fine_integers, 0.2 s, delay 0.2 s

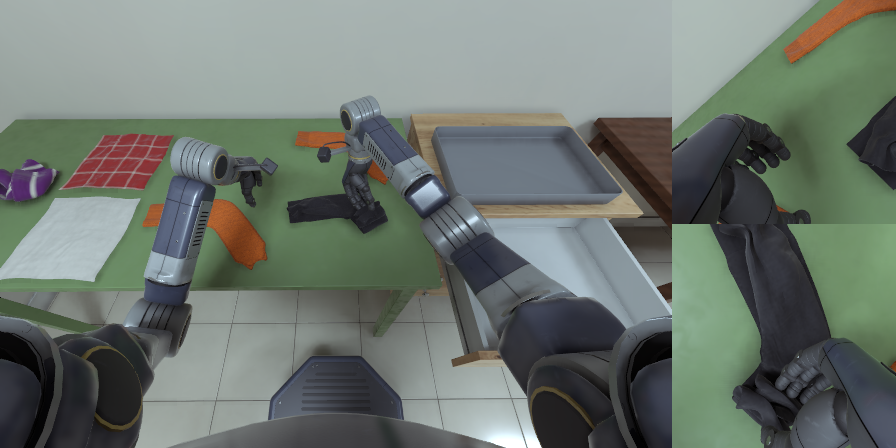R 535 -78 859, -57 -43 -70, 56 43 -71, 37, tips 15 21 124, 21 73 125, 4 73 125, -13 73 121, -28 75 109. L 545 209 903, -1 0 -100, -100 0 1, 53, tips 15 -13 125, 21 -81 126, 4 -81 125, -13 -81 122, -27 -83 109. Base. Head 0 56. Camera 106 1 1412, 56 0 -83, 0 -100 0
53480,-7838,85872,-11565,-23491,9778,3714,1505,2068,12408,2099,7289,12513,433,7275,12493,-1270,7295,12135,-2760,7506,10925,54460,20897,90301,22172,-22198,-55,5254,1513,-1320,12463,2055,-8077,12567,429,-8070,12534,-1258,-8103,12155,-2749,-8259,10939,0,0,0,-9,9780

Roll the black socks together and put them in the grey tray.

53474,-7918,87492,-11762,-25459,7483,3727,1495,2039,12420,2102,7266,12509,439,7305,12482,-1286,7309,12129,-2750,7514,10922,54467,20875,90297,22178,-22204,-64,5276,1510,-1291,12471,2098,-8046,12538,436,-8087,12542,-1255,-8122,12157,-2742,-8278,10936,-14,-17,1,-9,9780
